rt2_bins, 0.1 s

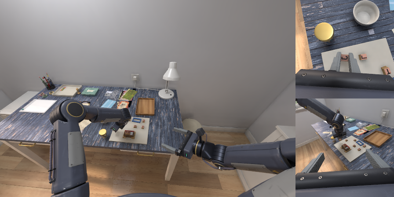R 378 -111 270, 56 76 -33, 79 -61 -6, 110. L 573 247 68, 19 46 -87, 92 -39 0, 19. Camera 58 0 796, 76 1 -65, 1 -100 0

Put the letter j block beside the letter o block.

0 128 128 128 128 128 128 0 126 122 133 128 128 96 255
